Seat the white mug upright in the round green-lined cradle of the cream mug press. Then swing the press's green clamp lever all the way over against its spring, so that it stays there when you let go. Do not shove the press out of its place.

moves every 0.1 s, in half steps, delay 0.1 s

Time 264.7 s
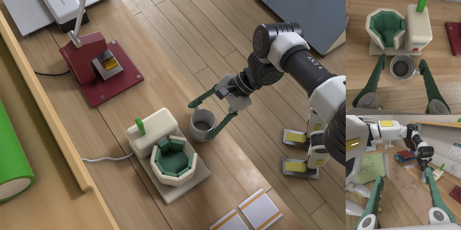C566 R601619417491529405403474501124e660638527 L518693329443577472455500590100e576601289

L503504500500492497500e498494519
hold
hold
L500500500500500500500
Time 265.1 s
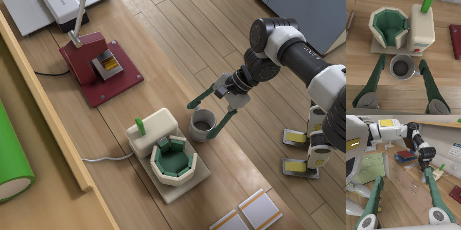C566 R601619417491529405403474501124e660639527 L518694329445578470452500588100e576600292

L500500500
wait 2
L500500500500500500460
L500500500500500500460
L500500500500500500460
L500500500500500500460
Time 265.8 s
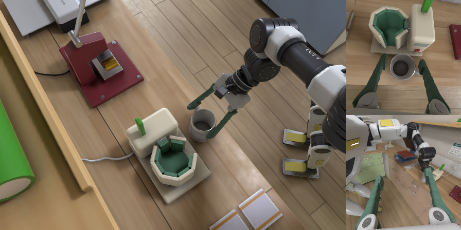C566 R601619417491529405403474501124e660639527 L519694329445578470452500588084e576600292

L500500500500500500460
L500500500500500500490
L500500500500500500490
L500500500500500500490
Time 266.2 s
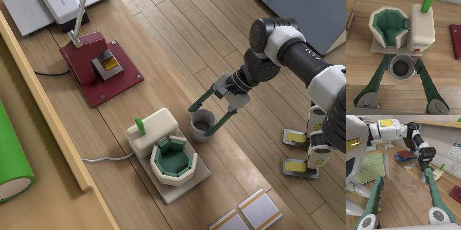C566 R601619417491529405403474501124e660639527 L519694329445578470452500588077e576600292

L500496500
L500490500e502480504
L500474500500502500500e504464501
L500458503500506500500e507452498
L500446503500512500500e513436492
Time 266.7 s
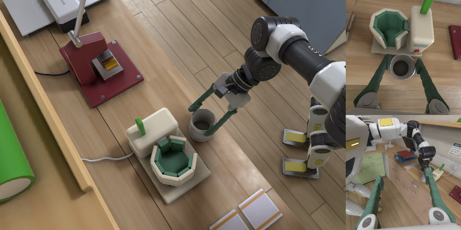C566 R601619417491529405403474501124e660639527 L518691329445578471453500588077e577594292

L500438503500520500500e521422479
L500434500500526500500e527424461
L500434500500532500500e530438440
L497438498500536500500
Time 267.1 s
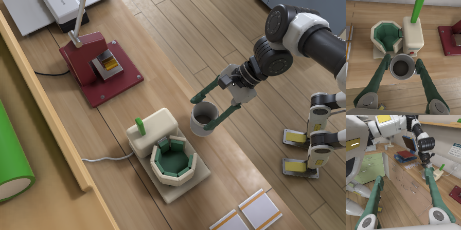C566 R601619417491529405403474501124e660639527 L518676329440578482472501596077e582579284

L492438497502536501500e529484412
L488446489501536498500e532496409
L480454480501536498500e536502407
L472462471502538501500e540506407
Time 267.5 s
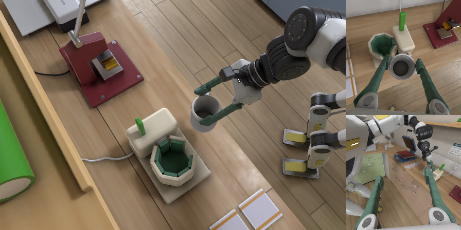C566 R601619417491529405403474501124e660639527 L516665328438578497496501600077e589576265

L469470461502538501500
L466474456502536501500
L464478455502536501500
L464482455502536501500e531540436
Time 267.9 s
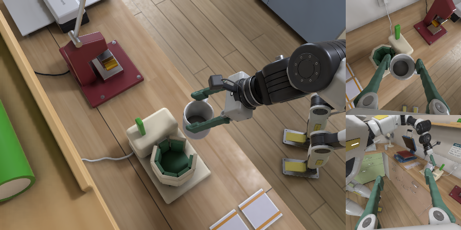C566 R601619417491529405403474501124e660639527 L509659319439578515524500597077e598580247

L465486453502536501500e523542450
L465496453499538502500e519528465
L467502455499538502500
L470508460500534500500
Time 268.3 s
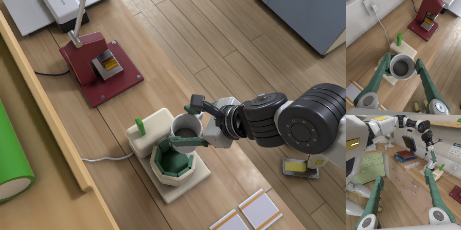C566 R601619417491529405403474501124e660639527 L501657309446578531550500587077e602587239

L477512467502530501500
L484514478499522502500
L491514486499514502500
L496508495500508500500
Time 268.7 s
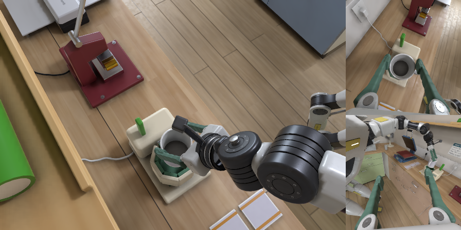C566 R601619417491529405403474501124e660639527 L496660303453578542567500575077e601590239

hold
hold
hold
hold
hold
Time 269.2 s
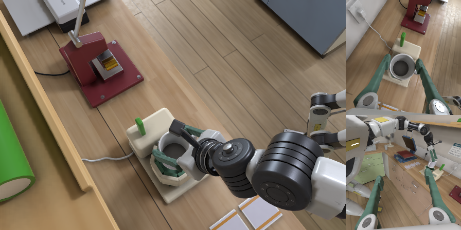C566 R601619417491529405403474501124e660639527 L496661302454578543568500573077e601590239

L500502500
L499506502
L499512502
L499516502498500499500
L499524502
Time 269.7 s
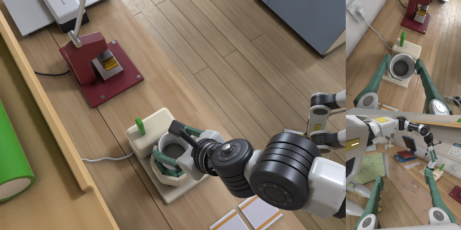C566 R601619417491529405403474501124e660639527 L496664303454578543568500573077e600591240

L500532503
L502542501
L500546500
L501554498
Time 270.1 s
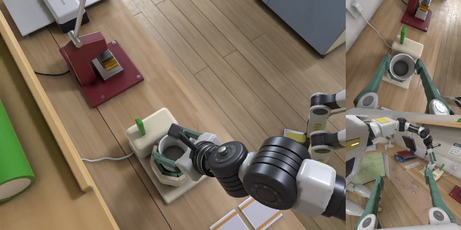C566 R601619417491529405403474501124e660639527 L496672303455578543568500573077e599595240

L501554498e495518504
L501552498
L500544500
L502534501
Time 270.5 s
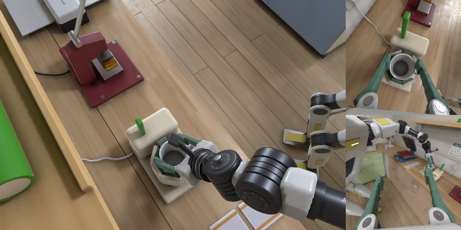C566 R601619417491529405403474501124e660639527 L496684303455578543568500573077e597600241

L502522501
L502512501
L502506501
hold
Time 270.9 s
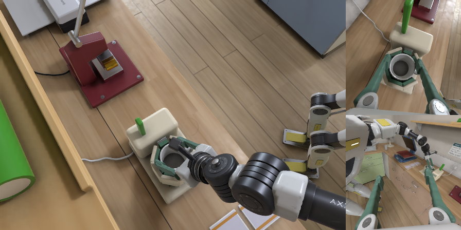C566 R601619417491529405403474501124e660639527 L496688303454578543568500573077e597602241

L501502498
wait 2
L500502500500500500521
L500500500
hold
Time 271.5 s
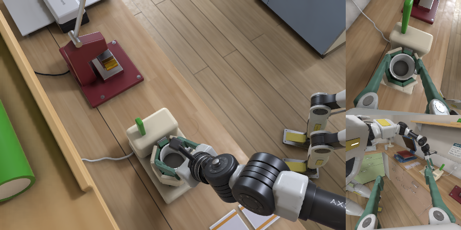C566 R601619417491529405403474501124e660639527 L496688303454578543568500573077e597602241

hold
hold
hold
L500500500
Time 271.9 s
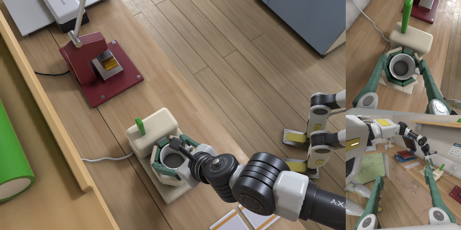C566 R601619417491529405403474501124e660639527 L496688303454578543568500573098e597602241

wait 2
L500492500
L500484500500500500497
L498476503500494500500
L496472509500488500494
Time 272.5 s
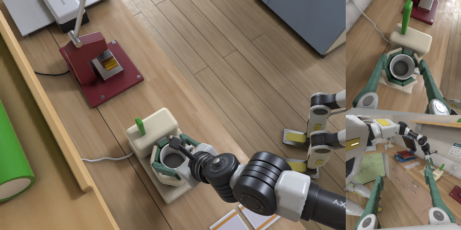C566 R601619417491529405403474501124e660639527 L495685303453578542567500574095e597601240

L493474512500478500500
L491476518500470500496
L490482520500466500500
L489484522499464502495
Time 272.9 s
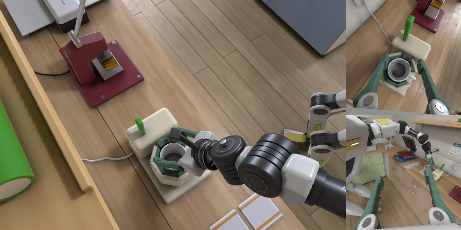C566 R601619417491529405403474501124e660639527 L494680307446578532551500586088e596598242

L489486522499462502500e477486533
L489486522500462500496e474484541
L489488522502462501500e470486545
L489488522499462502495e469486554
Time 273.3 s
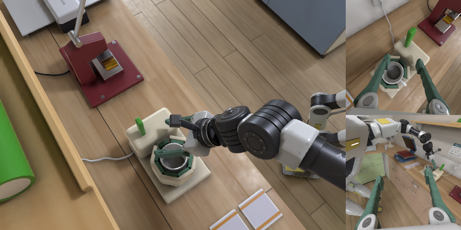C566 R601619417491529405403474501124e660639527 L492678311439577515524500597079e591596250

L489484522499462502500e467480563
L490486520499462502496e466486567
L490488520499462502500e466490575
L490488523500462500495
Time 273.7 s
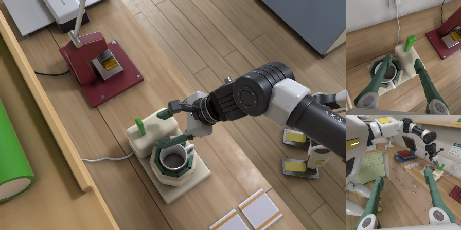C566 R601619417491529405403474501124e660639527 L489674316436577495492500600067e584593264

L490486523499460502500
L490484523497460500496
L491488521498462499500
L490488520499462502497
